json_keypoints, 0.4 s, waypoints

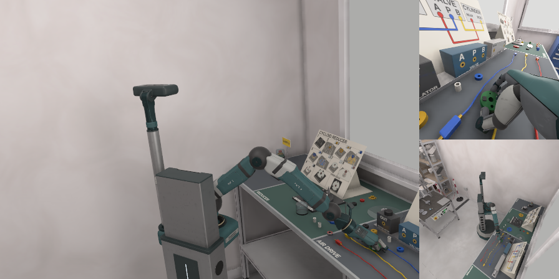R 236 -683 2, 51 -24 -83, -42 -91 1, 26, tips 16 19 106, 17 75 107, 6 44 65. Base. Camera -1178 -960 906, 77 57 -28, 57 -82 -11
{"arm": {"points": [175.2, -654.6, 101.7, 245.6, -662.5, 2.1, 226.3, -704.1, 2.4], "thumb": [16.4, 18.9, 106.3], "index": [16.7, 75.1, 107.3], "middle": [6.2, 44.2, 65.4]}, "base": [0.0, 0.0, 0.000]}

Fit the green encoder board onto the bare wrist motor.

{"arm": {"points": [171.8, -649.3, 94.1, 244.2, -669.8, -0.7, 229.9, -697.1, -0.6], "thumb": [16.8, 20.6, 106.4], "index": [16.4, 72.3, 106.8], "middle": [6.3, 44.0, 65.4]}}
